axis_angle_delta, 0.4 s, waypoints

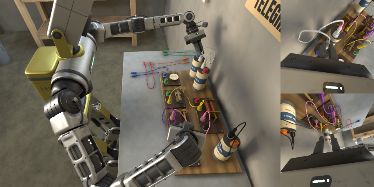R 463 -248 259, 26 70 -67, -94 34 -1, 24. L 665 263 216, 35 -61 -71, -87 -49 -1, 11. Base. Camera 291 -582 845, 1 66 -75, 100 -4 -2

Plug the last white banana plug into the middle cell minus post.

right position: 0.2 0.1 -0.1; rotation: -0.34 0.94 -0.02 0.1
left position: -0.1 0.0 -2.0; rotation: 0.59 0.81 0.00 1.8; gripper: 0.0
base: 0.0 0.0 0.0
